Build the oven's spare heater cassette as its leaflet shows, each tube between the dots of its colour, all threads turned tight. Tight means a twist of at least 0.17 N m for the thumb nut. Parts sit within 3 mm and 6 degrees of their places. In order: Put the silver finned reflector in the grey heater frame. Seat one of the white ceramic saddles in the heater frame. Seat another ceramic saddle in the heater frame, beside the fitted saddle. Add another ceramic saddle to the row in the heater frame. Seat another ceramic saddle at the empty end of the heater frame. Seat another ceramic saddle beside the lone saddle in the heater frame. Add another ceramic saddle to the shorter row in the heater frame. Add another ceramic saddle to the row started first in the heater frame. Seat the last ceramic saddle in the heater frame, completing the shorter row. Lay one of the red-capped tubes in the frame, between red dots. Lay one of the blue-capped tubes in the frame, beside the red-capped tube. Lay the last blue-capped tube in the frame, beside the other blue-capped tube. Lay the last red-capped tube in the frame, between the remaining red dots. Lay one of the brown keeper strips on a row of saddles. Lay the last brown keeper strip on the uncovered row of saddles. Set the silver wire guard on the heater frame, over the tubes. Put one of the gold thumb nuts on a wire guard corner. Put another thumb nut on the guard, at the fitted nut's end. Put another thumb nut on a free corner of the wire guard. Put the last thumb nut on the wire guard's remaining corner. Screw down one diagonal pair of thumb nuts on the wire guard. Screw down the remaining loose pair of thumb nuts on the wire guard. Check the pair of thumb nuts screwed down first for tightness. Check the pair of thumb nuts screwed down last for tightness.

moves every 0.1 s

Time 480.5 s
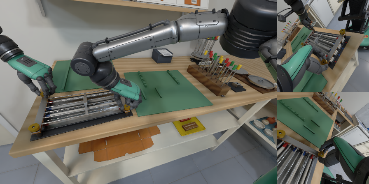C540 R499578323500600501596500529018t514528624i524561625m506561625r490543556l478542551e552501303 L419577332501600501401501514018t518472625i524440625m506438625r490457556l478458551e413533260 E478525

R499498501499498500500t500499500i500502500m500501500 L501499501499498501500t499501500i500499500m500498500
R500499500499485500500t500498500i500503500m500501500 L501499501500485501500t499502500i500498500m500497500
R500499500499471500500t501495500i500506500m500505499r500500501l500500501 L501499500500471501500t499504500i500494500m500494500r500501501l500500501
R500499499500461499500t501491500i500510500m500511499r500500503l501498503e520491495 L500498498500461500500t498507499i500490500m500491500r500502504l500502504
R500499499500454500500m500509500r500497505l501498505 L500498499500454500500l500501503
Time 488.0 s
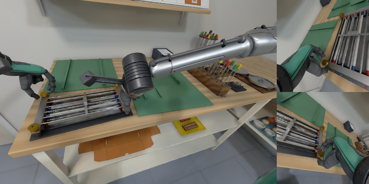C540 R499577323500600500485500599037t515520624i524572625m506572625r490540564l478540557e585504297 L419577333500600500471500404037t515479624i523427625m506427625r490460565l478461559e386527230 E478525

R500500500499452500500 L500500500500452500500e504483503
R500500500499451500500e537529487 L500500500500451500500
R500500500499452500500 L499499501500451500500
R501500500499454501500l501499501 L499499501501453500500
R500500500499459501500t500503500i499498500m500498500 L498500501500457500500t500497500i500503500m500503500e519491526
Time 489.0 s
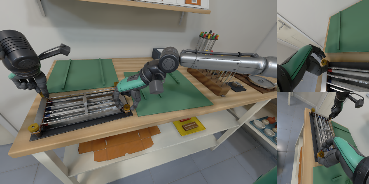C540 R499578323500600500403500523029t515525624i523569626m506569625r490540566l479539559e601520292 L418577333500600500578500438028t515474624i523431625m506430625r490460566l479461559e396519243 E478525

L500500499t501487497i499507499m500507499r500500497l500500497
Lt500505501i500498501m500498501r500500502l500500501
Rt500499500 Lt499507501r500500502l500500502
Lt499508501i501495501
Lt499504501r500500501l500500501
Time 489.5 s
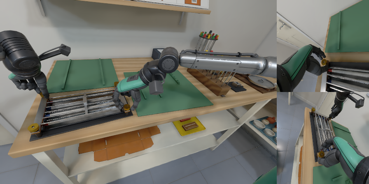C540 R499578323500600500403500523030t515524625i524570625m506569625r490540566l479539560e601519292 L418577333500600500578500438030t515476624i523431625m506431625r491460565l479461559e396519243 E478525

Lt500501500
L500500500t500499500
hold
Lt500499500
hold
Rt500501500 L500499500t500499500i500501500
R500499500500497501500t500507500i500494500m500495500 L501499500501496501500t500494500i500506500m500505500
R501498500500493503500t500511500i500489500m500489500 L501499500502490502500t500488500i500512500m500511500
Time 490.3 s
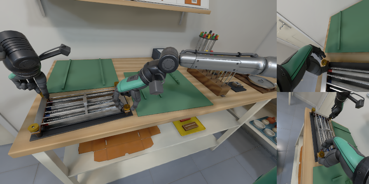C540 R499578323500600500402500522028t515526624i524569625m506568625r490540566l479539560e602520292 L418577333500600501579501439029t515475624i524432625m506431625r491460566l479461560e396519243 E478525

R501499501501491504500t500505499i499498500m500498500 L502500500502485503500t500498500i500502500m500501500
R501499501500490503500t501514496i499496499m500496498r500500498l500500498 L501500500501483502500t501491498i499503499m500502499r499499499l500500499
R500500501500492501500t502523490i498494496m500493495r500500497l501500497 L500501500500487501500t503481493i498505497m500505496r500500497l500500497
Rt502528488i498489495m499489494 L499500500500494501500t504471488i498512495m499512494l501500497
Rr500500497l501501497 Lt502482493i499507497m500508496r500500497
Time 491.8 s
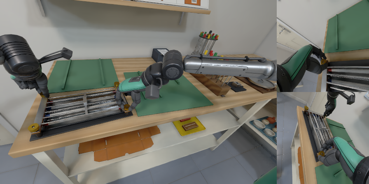C540 R499578323496600502408496538015t517532624i523562624m505563624r490541557l478541552e604520290 L419577333497600503574504432014t516467624i524440625m505437625r491459557l479460552e394519241 E478525

R499499501501519500500 L498499499500520500500t500472488r499499499l500499499
R499499501501520500500 L498499500501520500500
R499499501501520500500t500529488r500502499e494492503 L498499500501520500500
R499499502500520500500 L498499500500520500500t499473489i498510496m501513494r500498499e492501487
R500499502501519500500 L498499500500520500500
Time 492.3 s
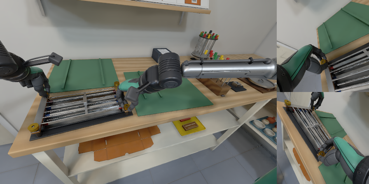C540 R499577322497600503427496569015t516532624i523562624m505563624r490543556l478542551e601517291 L419577333498600504543504410013t516467624i524441624m505437625r490458556l478458551e389521234 E478525

R500499502501519500500 L498499500500519500500
R500499502501520500500 L499499500501519500500t499474489i498509496m500512494
R500499502501520500500 L499499501500520500500
R500499502501520500500 L499499501500520500500t498475490i498508497
R501499502500519500500e485490507 L499499501501520500500i498509497
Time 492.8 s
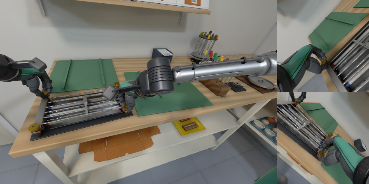C540 R499578323498600504451496587015t515532624i523561624m505563625r490543556l478542551e595514295 L419578333499600504514504401014t516467624i524441624m506437624r490457556l478458551e387523230 E478525

R501499502500519500500 L499499501501520500500t499473488m500513494
R501499502501520500500 L499499501501520500500e498503497
R501499502501520500500t503528488m500485493 L499499501500520500500
R502499502501520500500 L499499501500520500500
R502499502500520500500 L500499501501520500500
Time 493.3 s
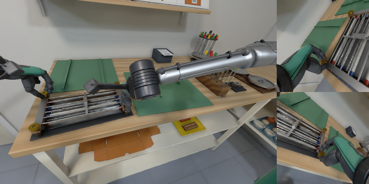C540 R499578322499600504485496599015t512533623i523561624m506564625r490543556l478542551e586509299 L419577332501600504477504403013t518467623i524440624m506437624r490457556l478458551e385526228 E478525

R502499502500520500500e478489505 L500499501501521500500t496473488i497510496
R502499502500520500500t507528488i499490497 L500499501501521500500
R502499502501520499500 L500499502500520500500
R502499502501520499500 L500499502500520500500t494473488i498511496m500514494
R502499502501520500500t510528488 L500499502501520500500
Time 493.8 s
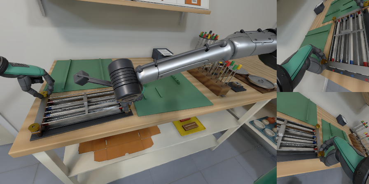C540 R498578322501600504518496598014t510533623i525560624m506564625r490543556l478542551e575506302 L419577332502600503445504416013t519467623i523440624m506437624r490457556l478458551e386530230 E478525

R502499502500520500500 L500499501501520500500t493473488
R503499502500515500500 L501499501501516500500t492473488m500513494e505502510
R503499501500508500500t512528488i497490496m499484493
R503499501
Lt490473488
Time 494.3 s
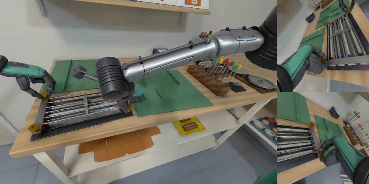C540 R498578323501600504537496593013t511533623i525560624m506564624r490543556l478542551e570506303 L419578332503600503430505429013t520467623i523441624m506437624r490457556l478458551e388532233 E478525

hold
R502499501501505499500t513528488m500485493 L500499502500504500500t490473488i499509497
R502499501501509499500 L498499503500508501500i500505498m499515493
R502499501500509500500 L498499502501509501500
R503499501500506500500 Lt495476490i500500499m499517493
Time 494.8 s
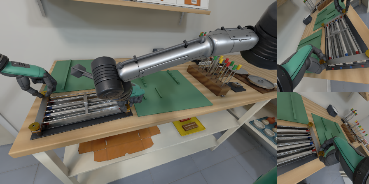C540 R498578323502600504543496590014t512533623i525561624m506563624r490543556l478542551e568506304 L419578332503600502424504435009t515465623i523447622m507435625r490457556l478458551e389532235 E478525

Lt494477490i500499501
Rt512528488i496488496
R502499501 Lt494479490
R502499501500503500500 L499498503501497500500
R502499501500505500500 L499498503501492500500t493481491i500498500m498517492
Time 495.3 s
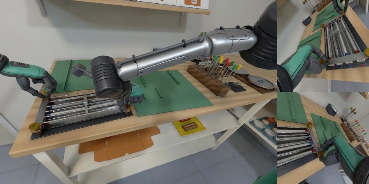C540 R498578323502600504546496589014t514533623i525561625m506563624r490543556l478542551e567506304 L419578332504600502424504435009t515464623i523446623m508435625r490457556l478458551e388533235 E478525

R502499501500507500500t512528488i496487495m500486494 L498498503501488500500t493481492m498516493
R502499501501507500500 L498498503501487500500i500497501
R502499501501506500500 L498498503501490501500i500498501
Lt496480491m498517492
L498499503501498500500i500502499
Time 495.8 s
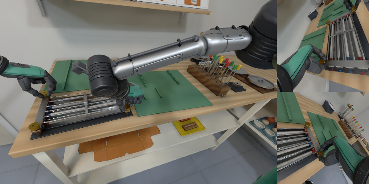C540 R498578323502600504552496585015t515532624i524561625m507563625r490543556l478542551e565506304 L420578332503600503436504423011t512465623i523444624m508434625r490457556l478458551e387531232 E478525

L497498503501499500500t497480492i499506497m498516493
Rt512528488m499486493 Lt498479491i499506497m498517492
R502500501500498499500 L497498503t498482493i499503499m498514494
R502500501500493499500 Lt497484494i500499501
R503499501500490500500e512498497 L497498504t497485495i500498501
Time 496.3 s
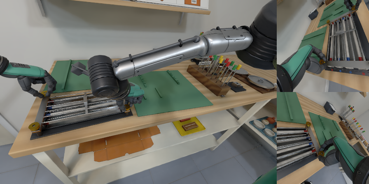C540 R498578323502600504548496588015t516532624i524562625m506563624r490543556l478542551e566506304 L420578332503600503436504423010t513465623i522447622m507435625r490457556l478458551e387531232 E478525

R503499501500488500500t510527489i497487495m499487494 Lt497487495m499513494
R502499501499491500500t504514496i498494498m500494498 L497498504500500502500t499493498m499506498
R501499502497497501500t498500500i500499500m500501500 L497498504498500503500t500499499i500501499m500499500
R501499502497501502500t497499500i500501500m501502500 L497498503498500503500t500500499i500500499
Rt498499500i500501500m500503500 L497499502499500502500t499500499i500499499m500498500
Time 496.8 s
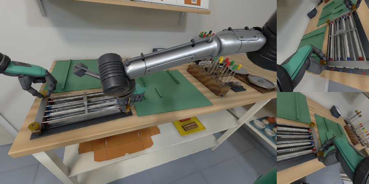C540 R499578323500600501536499593018t517530624i525563625m506563624r490543556l478542551e571506303 L420577332501600500436501423014t514468623i523445623m507434625r490457556l478458551e388531233 E478525

R501500500499501500500t499499499i500502500m500503500 Lt498501500i500499500m500498500
Rt499498499i500503500m500504500 Lt498502500i500498500m500497500
R500496500t499495499i500505500r500499502l500499501 L498494502t499506501i500492502m500496500r500501502l500500502
R500489501500499500500t499496500i499505500r500498506l501498505 L499488502t501507500i500488502m499497500r500502506l500501504
R499484503i499502501m500501501r500498504l500499504 L501484497500499500500t502505501i500487503m499499501r500502504l501503504e499491497
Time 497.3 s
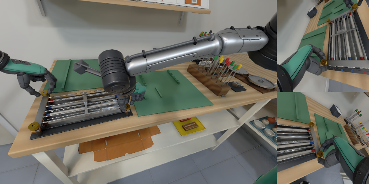C540 R499576323500600500537500593028t516525624i524568625m506568624r490542558l478541552e572506302 L419575333500600500436500423026t513473624i523436624m507429625r490458558l478459553e388530234 E478525

R497484508500499500500i499501500m500502501r500498507l500499503e500492496 L504485491i500493501m499502500r500502507l501502505e497490492
R492489519500498500500l501498503 L507489479500499500500i500498500m500502500l500500503
R485495534500497500500t499499501i500501500r500499505l501498503 L512495465500498500500m500501500r500501505l500500503
R480499544500497500500m500501500r500500502 L515499456500497500500t500501500m500499500r500500502
R479500547500497500500i500501500m500501500r500500502l500500502e481505506 L517499453r500500502
